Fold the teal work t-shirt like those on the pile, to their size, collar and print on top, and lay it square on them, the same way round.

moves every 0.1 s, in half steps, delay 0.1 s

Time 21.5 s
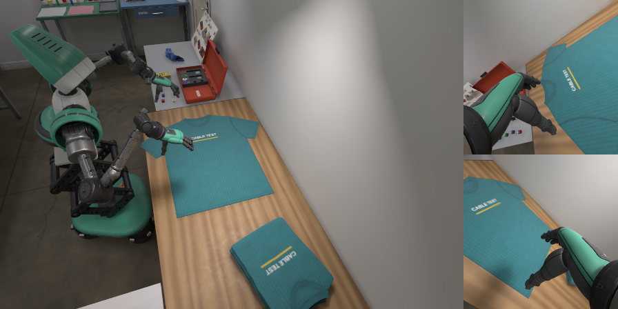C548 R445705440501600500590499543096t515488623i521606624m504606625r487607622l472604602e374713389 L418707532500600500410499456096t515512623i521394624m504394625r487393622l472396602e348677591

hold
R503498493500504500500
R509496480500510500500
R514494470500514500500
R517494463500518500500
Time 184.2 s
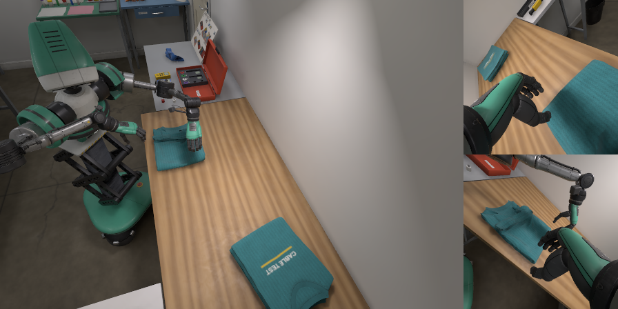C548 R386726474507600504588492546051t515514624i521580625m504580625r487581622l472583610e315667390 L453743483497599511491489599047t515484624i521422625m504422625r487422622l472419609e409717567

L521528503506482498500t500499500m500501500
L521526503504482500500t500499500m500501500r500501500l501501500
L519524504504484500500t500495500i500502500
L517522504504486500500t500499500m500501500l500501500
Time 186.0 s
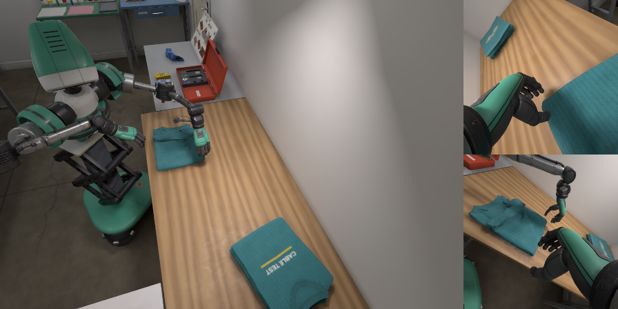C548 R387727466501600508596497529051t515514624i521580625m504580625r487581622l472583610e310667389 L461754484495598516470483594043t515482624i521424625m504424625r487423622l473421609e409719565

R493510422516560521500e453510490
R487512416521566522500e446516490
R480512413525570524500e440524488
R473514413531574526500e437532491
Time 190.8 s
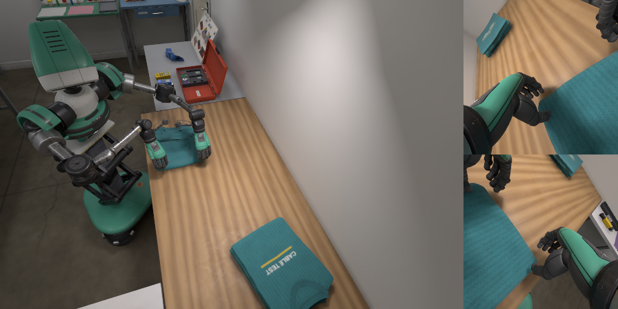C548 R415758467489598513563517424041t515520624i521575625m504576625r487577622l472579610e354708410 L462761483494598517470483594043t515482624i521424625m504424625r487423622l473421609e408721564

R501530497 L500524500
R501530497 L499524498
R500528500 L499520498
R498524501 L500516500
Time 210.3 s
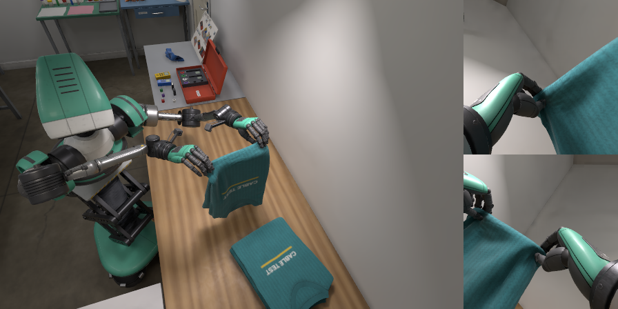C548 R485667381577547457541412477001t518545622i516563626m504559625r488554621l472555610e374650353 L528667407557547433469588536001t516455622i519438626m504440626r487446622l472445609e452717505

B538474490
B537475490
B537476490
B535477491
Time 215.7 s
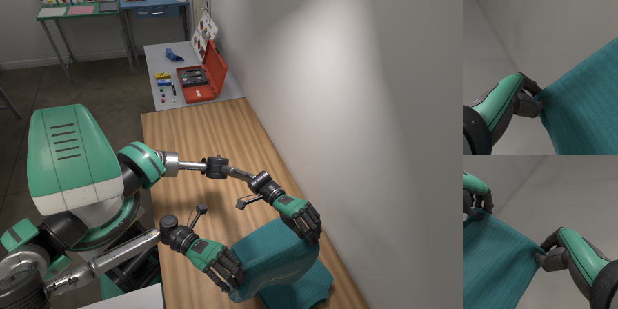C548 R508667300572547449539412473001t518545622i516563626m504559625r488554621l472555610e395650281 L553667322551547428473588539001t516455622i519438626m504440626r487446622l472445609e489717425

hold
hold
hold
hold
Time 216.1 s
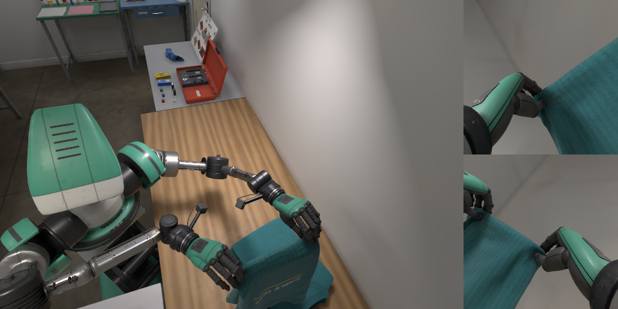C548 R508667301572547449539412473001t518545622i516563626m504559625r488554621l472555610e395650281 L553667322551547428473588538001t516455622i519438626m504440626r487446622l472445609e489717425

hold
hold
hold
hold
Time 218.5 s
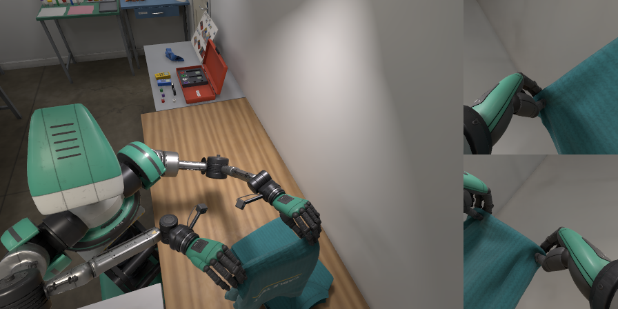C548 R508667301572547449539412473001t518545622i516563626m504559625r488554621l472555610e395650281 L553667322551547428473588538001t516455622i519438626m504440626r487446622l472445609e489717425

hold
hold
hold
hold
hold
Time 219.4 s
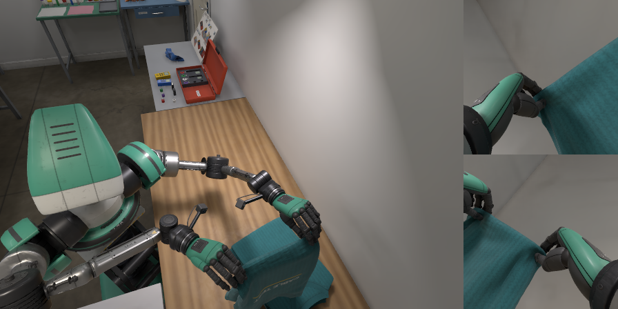C548 R508667301572547449539412473001t518545622i516563626m504559625r488554621l472555610e395650281 L554667322551547428473588538001t516455622i519438626m504440626r487446622l472445609e489717425

R523500495499496498500 L520500501499496498500
R527500494499494498500 L523500502497496499500
R529500493501494497500 L526498500497496499500
R532500494501494497500 L528498499499494498500
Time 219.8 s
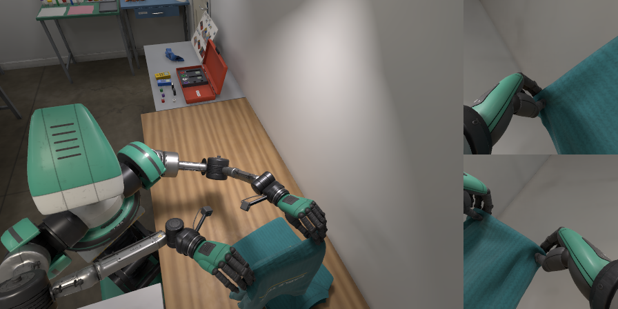C548 R514667300574546451539411475001t518545622i516563626m504559625r488554621l472555610e397652281 L559667323553546429472589536001t516455622i519438626m504440626r487446622l472445609e489717423

R534498495498494497500e515508509 L531500499499494498500
R535498492498494497500e515508509 L533500500498492497500
R536498493498494497500e516512506 L533498500496492498500
R538500492500494496500e518514505 L535496499496492498500
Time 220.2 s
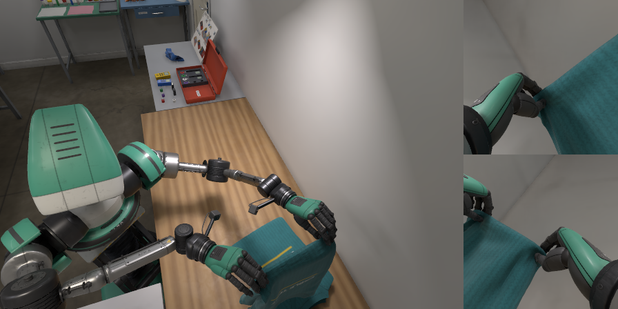C548 R521667298577544454538410478001t518545622i516563626m504559625r488554621l472555610e401654283 L566667322557544431472590534001t516455622i519438626m504440626r487446622l472445609e490716420

R538498490500492496500 L537498498498492497500
R540498489498492497500 L536498496498492497500
R540500489498492497500 L537502495498492497500
R541500490498492497500 L539502494496492498500
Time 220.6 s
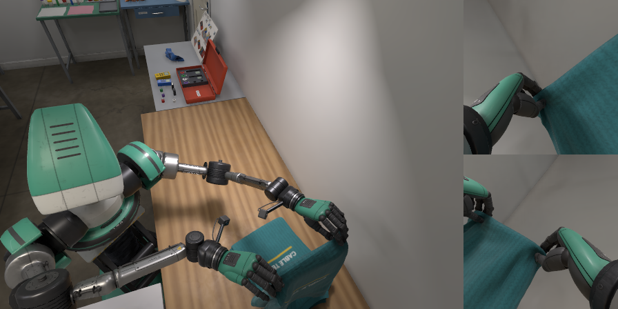C548 R529666296580542458538409480001t518545622i516563626m504559625r488554621l472555610e405658284 L573666322561542433472591531001t516455622i519438626m504440626r487446622l472445609e491715415

R541500490500492496500e521520510 L540498496496492498500
R540498489500494496500e521518515 L539498494498492497500
R538498490498492497500e523520514 L537498495498492497500
R538498490498492494500e523524514 L536500493496492498500
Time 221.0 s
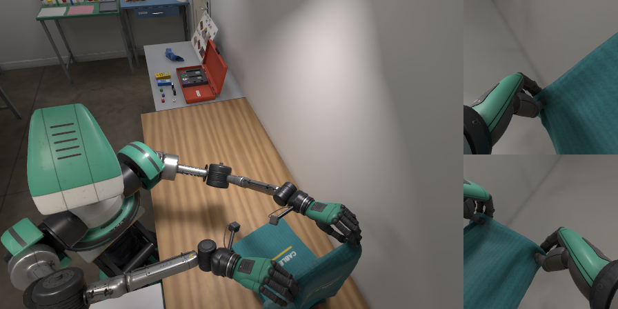C548 R540667294583540462537408483001t518545622i516563626m504559625r488554621l472555610e410662286 L583667320566540436472592528001t516455622i519438626m504439626r487446622l472445609e492712410

R537500488498492494500 L535500492496492498500
R537502488498492494500 L537502491497490495500
R536502489498492494500 L534502490497490495500
R532502491498492494500e524542508 L534504490497492495500
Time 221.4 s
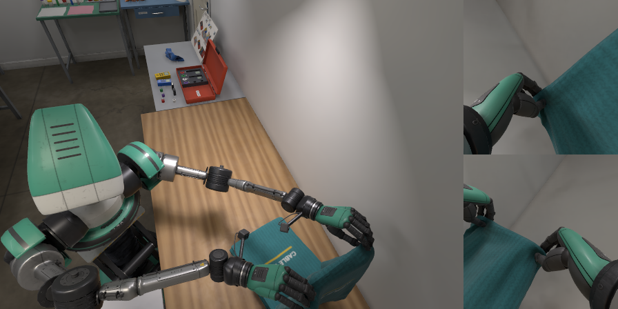C548 R548667291587537467534407487001t518545622i516563626m504559625r488554621l472555610e415668289 L591667319571536440472593524001t516455622i519438626m504439626r487446622l472445609e492708403

R530500491498494494500 L531504489497492495500
R528502489498494494500e521546515 L528504489498492497500
R525504491498494494500e522546516 L525510484499494498500
R524504489498494494500e518538521 L526506485496494498500
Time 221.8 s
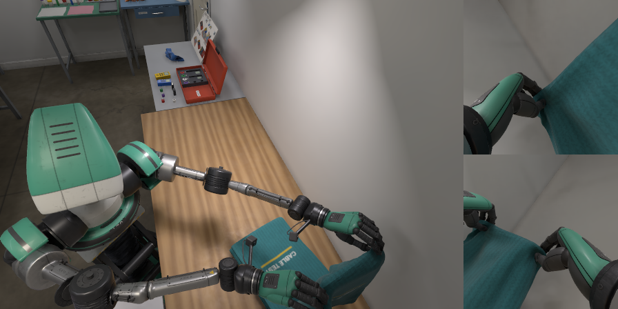C548 R555668289589534471532406490001t518545622i516563626m504559625r488553621l472555610e420677292 L598668316575534443473594521001t516455622i519438626m504439626r487446622l472445609e491702397

R521498491e517528530 L523506488496494498500
R515504493500496496500 L518502498498494497500
R508502497 L510490505
hold
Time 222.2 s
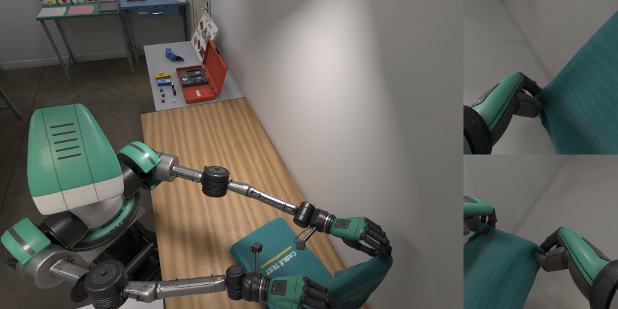C548 R560669287591531473530405491001t518545622i516563626m504559625r488553621l472555610e424684298 L602669314578531445475595518001t516455622i519438626m504439626r487445622l472445609e489693389

R498498501500500500500 L501496502
hold
hold
hold
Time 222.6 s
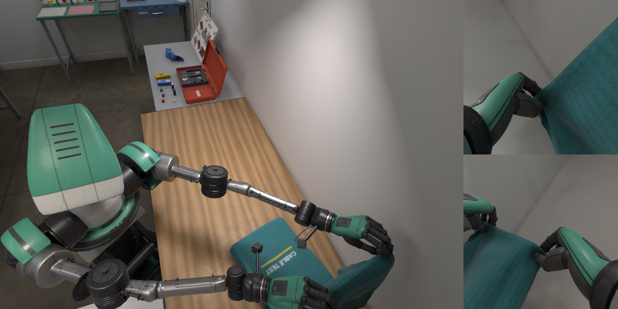C548 R560669288591531473530405492001t518545622i516563626m504559625r488553621l472555610e425684299 L603668315578531445475595518001t516455622i519438626m504439626r487445622l472445609e488690387

Ri504475490
hold
hold
hold
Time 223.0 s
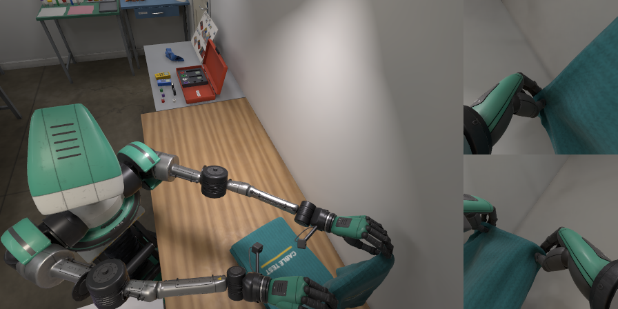C548 R560669288591531473530405492000t518545622i515563626m504559625r488553621l472555610e424684299 L603669314578531445475595518001t516455622i519438626m504439626r487445622l472445609e488690387

hold
hold
hold
hold
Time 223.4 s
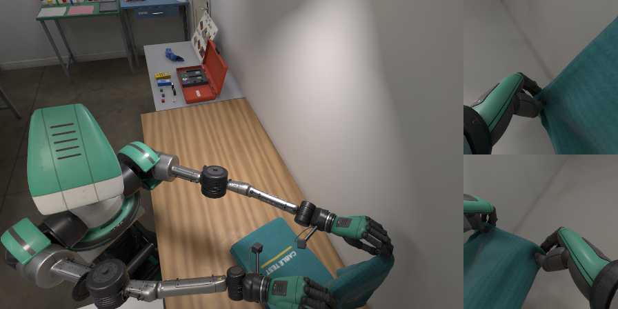C548 R560669287591531473530405491001t518545622i515563626m504559625r488553621l472555610e424684299 L603669314578531445475595518001t516455622i519438626m504439626r487445622l472445609e488690387

hold
hold
hold
R497506502 L498510501
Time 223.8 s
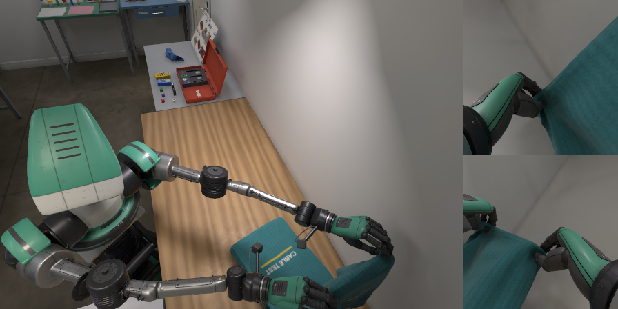C548 R560669287591531473530405491001t518545622i515563626m504559625r488553621l472555610e424684299 L603669314578531445475595518001t516455622i519438626m504439626r487445622l472445609e488690387

R495516503 L497518502
R496522505501500502500e496512483 L496524505501500502500
R495522503e495514482 L495522508
R494522506501500502500e494516483 L495522508501500502500
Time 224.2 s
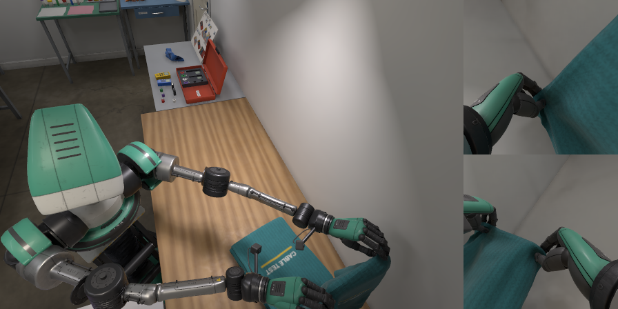C548 R559673288591532473530405491001t518545622i515563626m504559625r488553621l472555610e424686297 L602673315577532445474595518001t516455622i519438626m504439626r487445622l472445609e490695390

R493522507502500503500e494512483 L494520509501500502500
R490520511e494512483 L492522510502502503500
R490522514500502504500e494516483 L493524514502502503500
R488522515502502506500e495520482 L491522515502504503500
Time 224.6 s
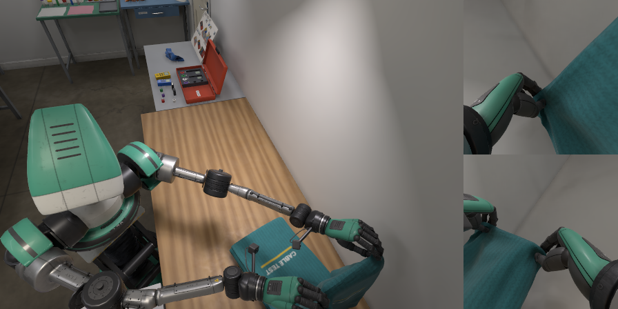C548 R558677290590534474532406490001t518545622i515563626m504559625r488553621l472555610e423689293 L601677316576534445472594520001t516455622i519438626m504439626r487445622l472445609e491703394

R489524519502502506500 L487524518503504505500e499544517
R487522520502502503500 L487522520503504505500e494550513
R484526522503502505500 L486526523503504505500e495546518
R483524525502502506500 L487522528504504502500e496538527
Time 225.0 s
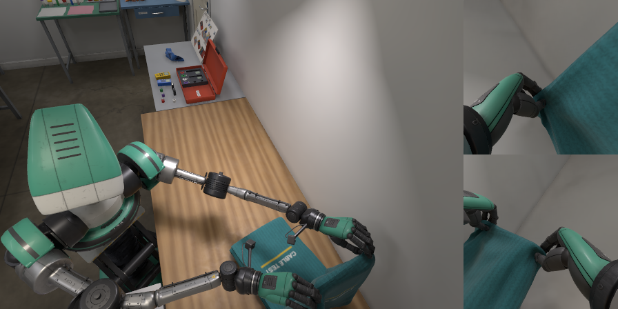C548 R556683294588538472536407488001t518545622i515563626m504559625r488553621l472555610e422692290 L598684321573539444469592523001t516455622i519438626m504439626r487445622l472445609e490712398

R484524527502502506500 L483522530505504504500e493536530
R482526528502502506500 L481524529503504505500
R481524529502502506500 L481524529503504505500
R481526529502502506500 L482526528503504505500
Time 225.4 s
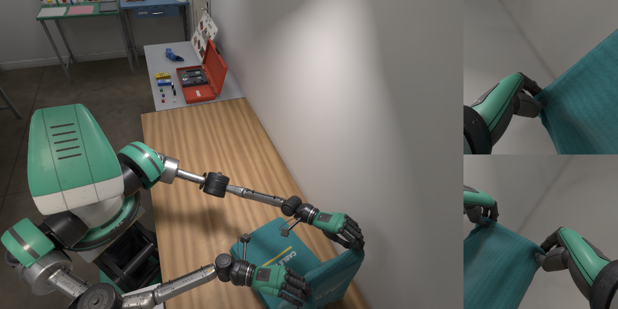C548 R552689300586542471540409486001t518545622i515563626m504559625r488553621l472555610e421693287 L595689327570542443467591527001t516455622i519438626m504439626r487445622l472445609e489720404

R482526528503502508500 L482526528504504507500
R482528528503502508500 L482528528504504507500
R482528528503502508500e499500498 L482528528504506507500
R482530528503502508500 L483530525504506507500
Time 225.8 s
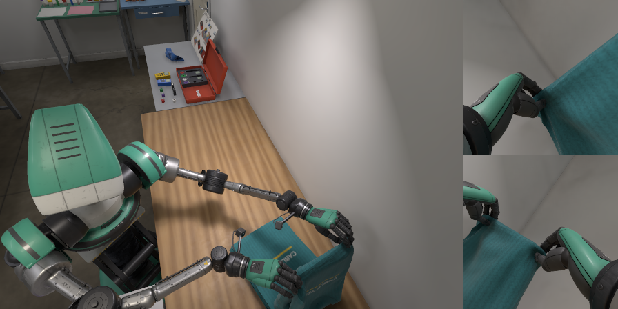C548 R548696306583547471545412484001t518545622i515563626m504559625r488553621l472555610e420695286 L591696333567547442464588531001t516455622i519438626m504440626r487445622l472445609e487726412

R482528528503504508500 L483530525506504506500
R482532528504504509500 L482530528507504507500
R482528528504502509500 L482530528507506507500
R481528529505502508500 L482530528507506507500
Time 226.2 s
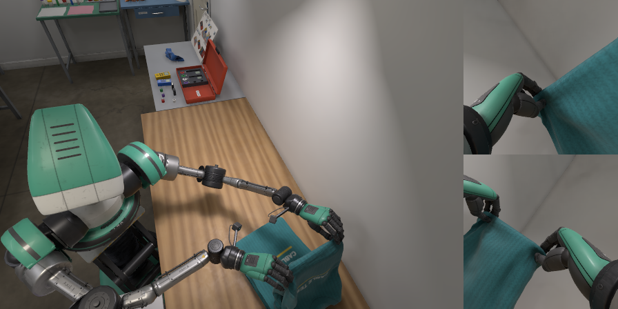C548 R545703312579553470550415481001t518545622i515563626m504559625r488553621l472555610e420696287 L587703339562553442461585537001t516455622i519438626m504440626r487446622l472445609e486729421

R481530529504504509500 L482532528507504507500
R483532530504504509500 L484530527504504507500
R483530530503504508500e504524509 L484530527504504507500
R482530528503504508500e504526509 L482528528507506507500
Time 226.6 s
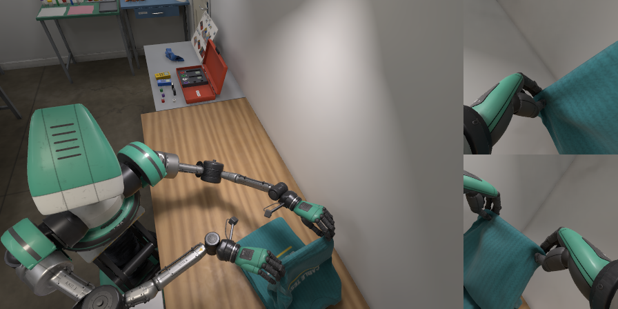C548 R541710318575559470555419478001t518545622i515562626m504559625r488553621l472555610e421698288 L584710345557559443459581541001t516455622i519439626m504440626r487446622l472445609e483730429

R482530528504504509500 L482530528507506507500
R482528528504502509500 L482528528507504507500
R482530528504502509500 L484530527507504507500
R484530527503504508500 L484528527506504506500
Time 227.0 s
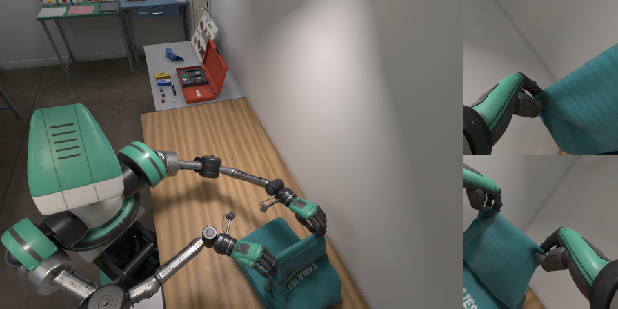C548 R537717324570565470559424474001t518545622i516562626m504559625r488553621l472555610e422702290 L580717351552564444456576547001t516456622i519439626m504440626r487446622l472445609e481730436

R484530527504504507500 L484530527506504506500
R483528525505504508500 L483530525507506507500
R483528525504502509500 L485528524507506507500
R484528527503502508500e504506514 L485526524506504506500
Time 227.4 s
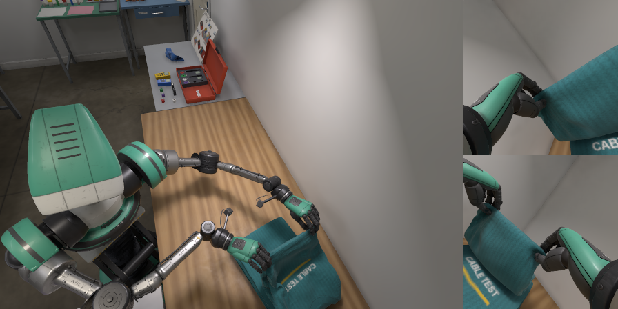C548 R533723330565570470563428470001t518545622i516562626m504559625r488553621l472555610e423705293 L576724357547569446455572552001t516456622i519439626m504440626r487446622l472445609e478730443

R485528524504504507500e505504516 L485526524508504505500
R485526524504504507500 L485528524508504505500
R485526524503502508500 L485526524506504506500
R486526523503502508500 L486526523506504506500
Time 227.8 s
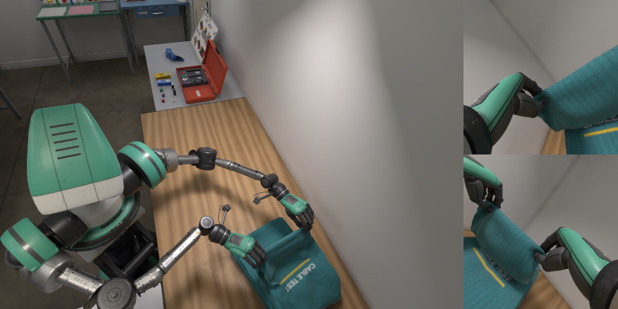C548 R530730335561574470566432467001t518545622i516562626m504559625r488553621l472555610e424707296 L573730362543574448454568557001t516456622i519439626m505440626r487446622l472445609e475729448

R486524523504504507500 L487524520506504506500
R486524523504504507500r500499500 L487524520506504506500
R487522520503502508500 L487522520506504506500
R487522520502502506500 L487522520505504504500
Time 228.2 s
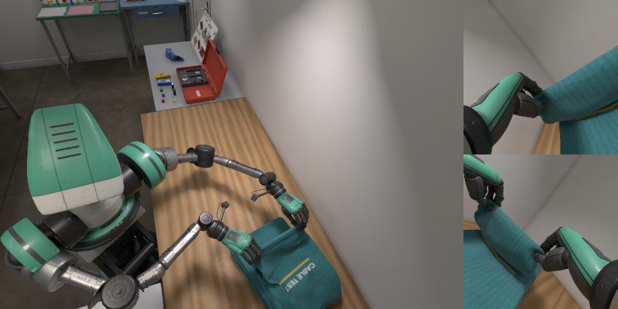C548 R527736340556578471569437464001t518545622i516562626m504559625r488553621l472555610e425710299 L570736367539577450453563561001t517456622i519439626m505440626r487446622l472445609e473729452

R487520518503502505500 L489522519505504504500
R487520518503502505500 L489520519505502504500
R489518516503502505500 L489518516505502504500t503471484
R489516516503502505500 L488516515505504504500
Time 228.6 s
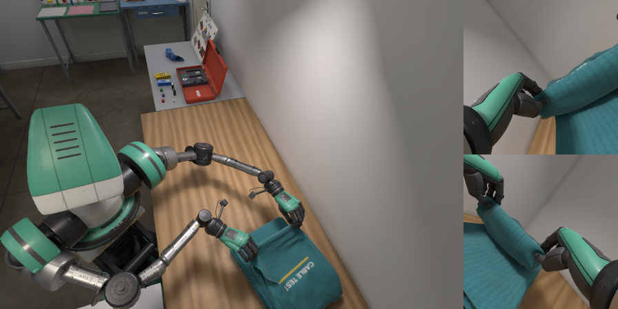C548 R524740344552580472571441462001t518545622i516562626m504559625r488553621l472555610e425712302 L567741371536580452453560565001t517456622i519439626m505440626r487446622l472445609e471729455

R491516515502502503500 L491516515505504504500
R491516515502502503500e502500511 L493514514505502504500
R491514513502502503500 L493512512
L494506506501502502500r501502499
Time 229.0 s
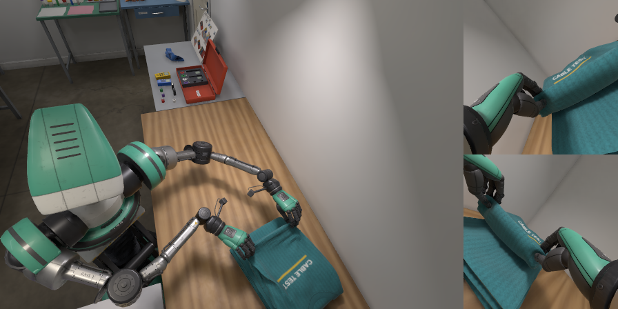C548 R522744347550582473572443460001t518545622i516562626m504559625r488553621l472555610e425714304 L566744374532583454452556567001t517456622i519439626m505440626r487446622l472445609e469729456

R498502501501500502500
R500498500
Rm500490495 L500500500
hold
hold
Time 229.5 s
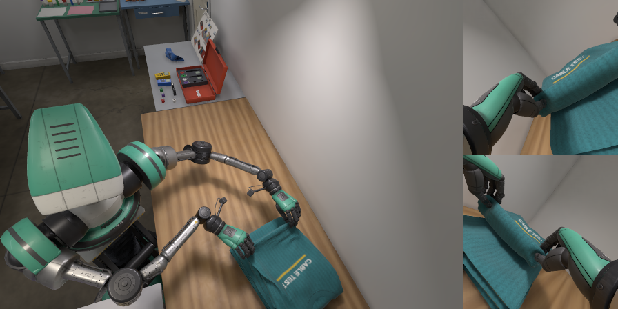C548 R522745348549583473572444459001t518545622i515562626m504558625r488553621l472555610e425714305 L565745375532583454453556568001t517456622i519439626m505440626r488446622l472445609e469729457

hold
L499500503
hold
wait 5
R497502502 L498500504503500501500
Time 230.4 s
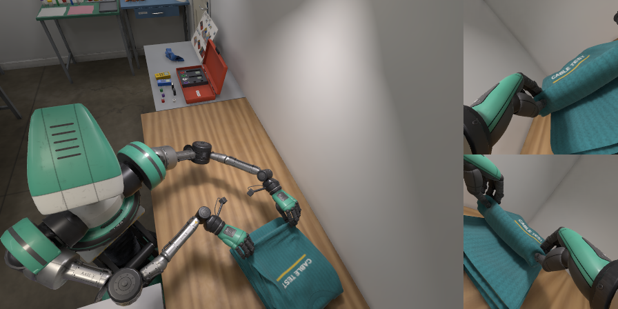C548 R522745348549583473572444459001t518545622i515562626m503558625r488553621l472555610e425714305 L565745375532583454453556568001t517456622i519439626m505440626r488446622l472445609e469729457

R496504505501502502500 L496504505
R495506508500502504500 L495506508504500502500
R495508510500502504500 L494506509504502502500
R494508513503502505500 L493506512504502502500
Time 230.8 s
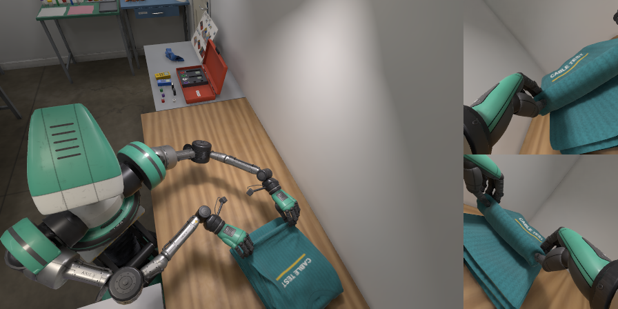C548 R521746349547584473573446458001t518545622i515562626m503558625r488553621l472555610e426714306 L564746376531584456452554569001t517456622i519439626m505440626r488446622l472445609e468728458

R493508514503502505500 L493508512505502504500
R491510513503502505500 L493508512505502504500
R491510513503502505500 L491510513505502504500
R491510513503502505500 L491510513507502503500
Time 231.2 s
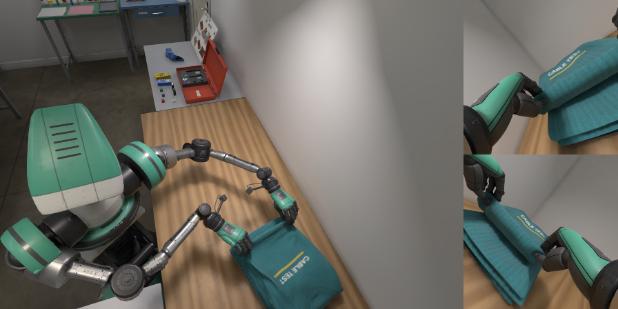C548 R520748352543586474574450456001t518545622i515562626m503558625r488553621l472555610e426715308 L563748379528586458452551572001t517456622i519439626m505440626r488446622l472445609e468727459

R491510515503502505500 L491508513508502505500
R491510515504502507500 L491508513508502505500e500482512
R491508513504502509500 L493508514509502506500
R491508513505500511500 L493508514509502506500
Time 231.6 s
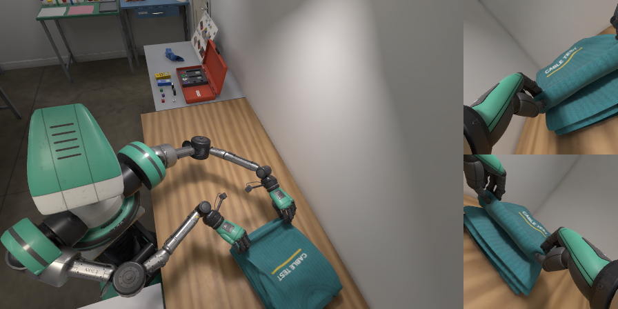C548 R518751355539589476576454454001t518544622i515562626m503558625r488553621l472555610e426716311 L561751382525589462452545575002t517456622i519439626m505440626r488446622l472445609e467725461

R493506514506500510500 L491506513509500506500m500512494
R493508512505502508500 L490508511509500506500
R495506510505502508500 L493506512509502506500
R494504509504502507500 L495504510508502505500
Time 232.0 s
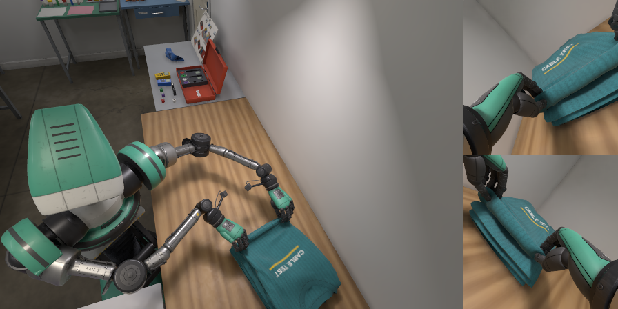C548 R516753357532592479579462451000t518544622i515562626m503558624r488553621l472555610e426717313 L559753384520592468451538578002t517456622i519439626m504440626r488447622l472445609e468722462

R495502508503500505500 L495504508507500503500
R496502505502500503500 L498504504504500502500
hold
R500500500
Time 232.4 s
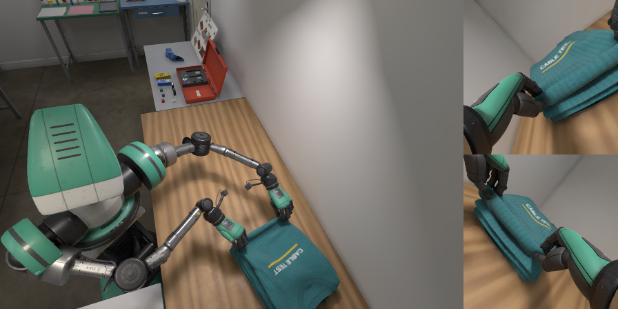C548 R515753359529594481580465450000t518544622i515562626m503558624r488553621l472555610e426717314 L559753386518594471451534580002t517457623i519439626m504440626r488447622l472445609e468720463

hold
L498500501
hold
hold
hold
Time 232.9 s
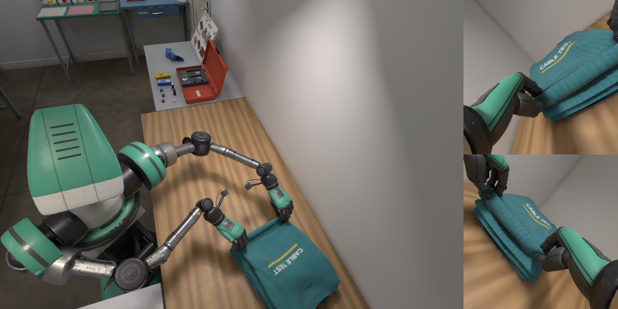C548 R516753359529594481580465450000t518544622i515562626m503558624r488553621l472555610e426717314 L558753386518594471451534580002t517457623i519439626m504440626r488447622l472445609e468720463

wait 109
R498500501t501524487i504478492m501492497r500501500l500501500
R498500504t499509496i504486496m501497499r500504500l500504500
Rt497494501i504494498m501501500r500507500l500506500
R499498503t496487502i503502500m501505501r500509500l500509500
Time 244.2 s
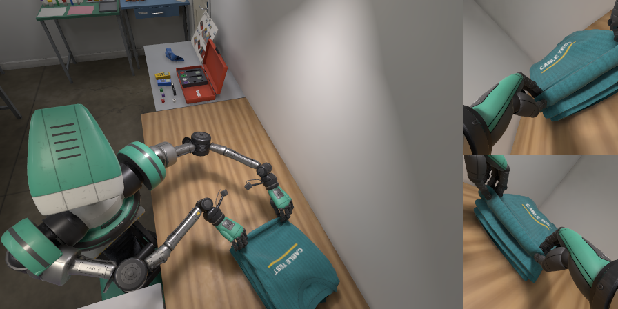C548 R515753359529594481580465450001t519544622i517562626m504558625r488554621l472556610e426717315 L558753386518594471451534580002t517457623i519439626m504441626r488447622l472445609e468720463

R498498504t495490502i503499500m500502501r500504500l500504500
R498498504502500499500t497487501i503506500m500507501r500507500l501507500
Rt499496500i502502500m500502500r500502500l501502500
R498500501t500494500i500507500m500507500r500507500l500507500
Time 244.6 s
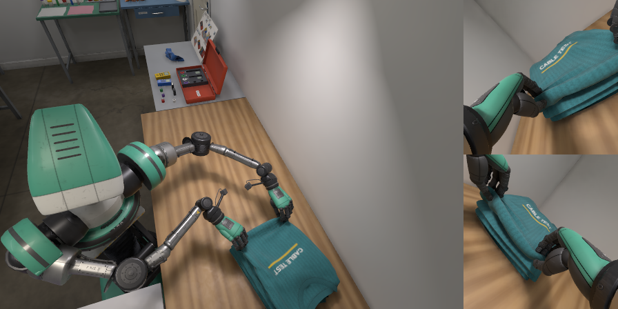C548 R515753360529594481579465450016t514531625i521562626m504562626r488562621l472564610e426717315 L558753386518594471451534580002t517457623i519439626m504441626r488447622l472445609e468720463

R499500503t501501500i499501500m500501500r500502500l500502500
R499498503t501495500i499506500m500506500r500507500l500507500
R498498504t501499500i500501500m500501500r500502500l500502500
Rt500493500i500507500m500506500r500507500l500507500
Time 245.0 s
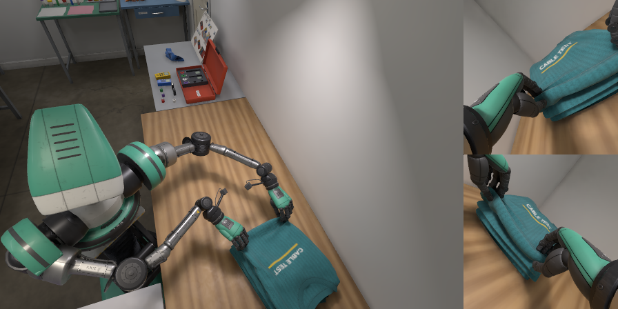C548 R515753360529594482579465450027t515526625i521568626m504568626r488569621l473571610e426718315 L558753386518594471451534580002t517457623i519439626m504441626r488447622l472445609e468720463

R498498501t500499500i500501500m500501500r500501500l500501500
R495488503501500502500t500494500i500506500m500506500r500506500l500506500e502488496
R490478506502498503500t500499500i500501500m500501500r500501500l500500499
R487472506t500495500i500504500m500504500r500504500l500504499
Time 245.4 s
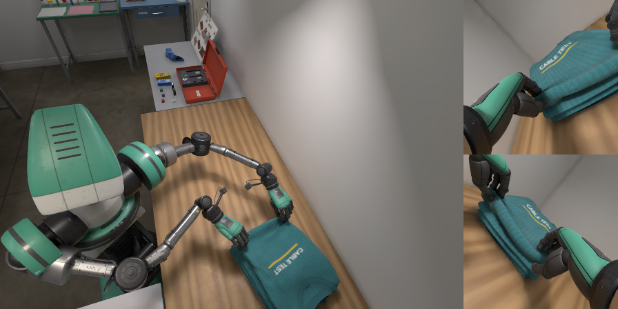C548 R514751361529594482580466450036t515521625i521573626m504573626r488573621l472575610e426717315 L559753386518594471451534580002t517457623i519439626m504441626r488447622l472445609e468720463

R486468504502498503500t500499500i500501500m500501500r500501500l500501500e503478491
R488464500502498503500t500497500i500503500m500503500r500503500l500503500e505464485
R489462498502498503500t500499500i500501500r500501500e505458482
R487460491503496505500t500498500i500502500r500502500l500502500e505458478
